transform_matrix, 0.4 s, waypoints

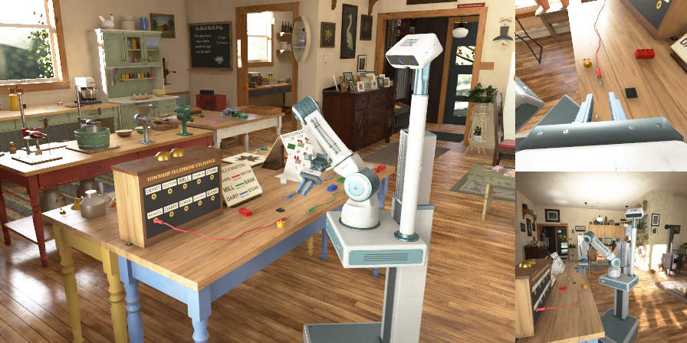R 256 -295 106, 57 47 -67, 64 -77 0, 28. Base. Camera 520 1578 746, -3 -96 -27, -100 3 -1
matrix: 0.514 0.639 0.572 0.256 0.430 -0.769 0.473 -0.295 0.742 0.003 -0.670 0.106; gripper: 0.028
base: 0.000 0.000 0.000

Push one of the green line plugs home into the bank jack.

matrix: 0.399 0.764 0.506 0.186 0.467 -0.645 0.605 -0.349 0.789 -0.005 -0.614 0.072
